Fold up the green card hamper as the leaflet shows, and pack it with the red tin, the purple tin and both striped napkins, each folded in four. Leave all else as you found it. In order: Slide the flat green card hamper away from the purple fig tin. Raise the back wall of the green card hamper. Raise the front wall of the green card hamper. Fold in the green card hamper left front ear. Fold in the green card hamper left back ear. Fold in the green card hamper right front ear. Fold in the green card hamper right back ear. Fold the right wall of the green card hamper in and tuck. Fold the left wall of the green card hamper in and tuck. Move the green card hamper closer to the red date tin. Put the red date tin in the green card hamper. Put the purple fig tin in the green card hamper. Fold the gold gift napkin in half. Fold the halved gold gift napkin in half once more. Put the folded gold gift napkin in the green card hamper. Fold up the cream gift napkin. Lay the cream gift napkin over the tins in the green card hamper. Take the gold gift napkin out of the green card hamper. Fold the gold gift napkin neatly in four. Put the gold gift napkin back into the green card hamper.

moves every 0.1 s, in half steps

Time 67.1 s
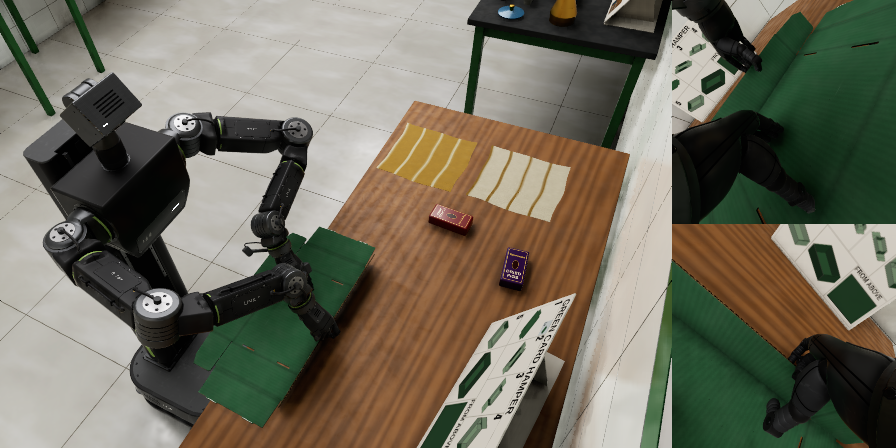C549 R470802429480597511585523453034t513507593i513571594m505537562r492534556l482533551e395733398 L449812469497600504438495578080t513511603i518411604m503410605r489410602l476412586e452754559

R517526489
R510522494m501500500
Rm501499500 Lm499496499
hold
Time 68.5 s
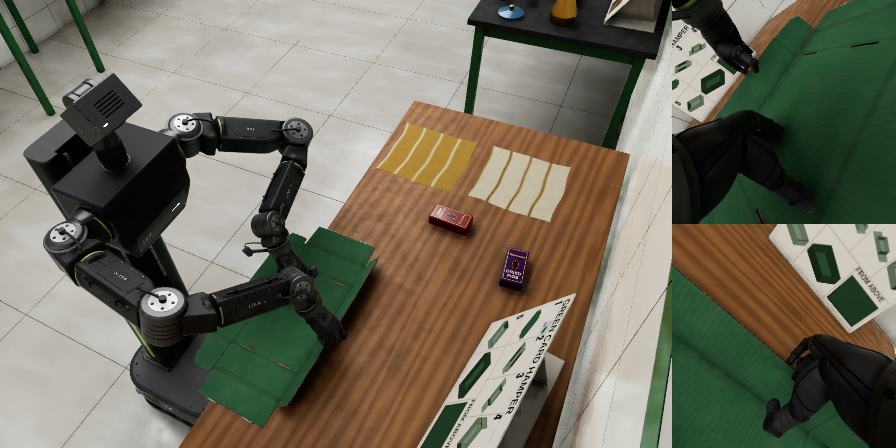C549 R474802427480597511585523453034t513507593i513571594m505535562r492534556l482533551e396734400 L449812469497600504438495578080t513511603i518411604m503410605r489410602l476412586e452754559

R503488497
hold
R501498497
hold
hold
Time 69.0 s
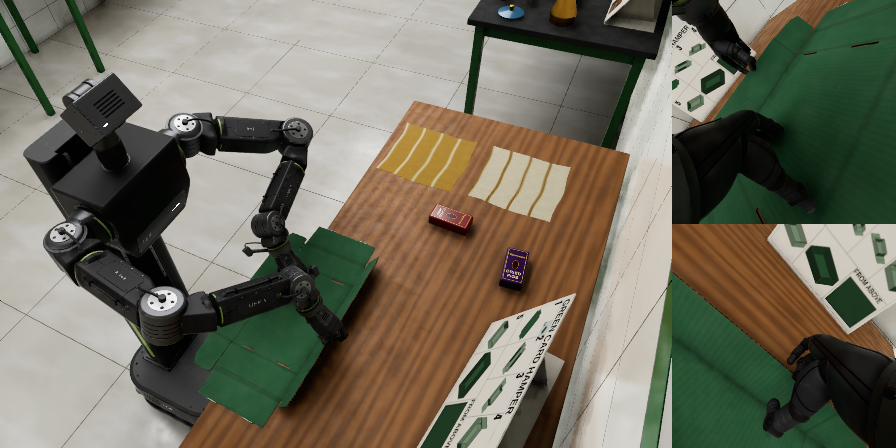C549 R474801427480597511585523453034t513507593i513571594m506536562r492534556l482533551e396734400 L449812469497600504438495578080t513511603i518411604m503410605r489410602l476412586e452754559

hold
R492502501502498506500 Lm500497501
R485504506505498509500
R478498509
R475492512504500505500
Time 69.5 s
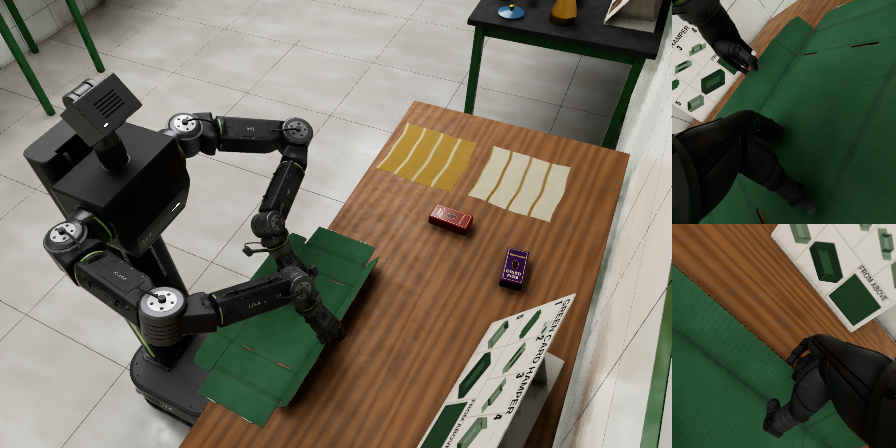C549 R472802427477597513585526454034t513507593i513571594m506536562r492534556l482533551e396734400 L449812469497600504438495579080t513511603i518411604m503410605r489410602l476412586e452754559

R471484513
R469482514501500502500
R469484514
R470486516e491484488
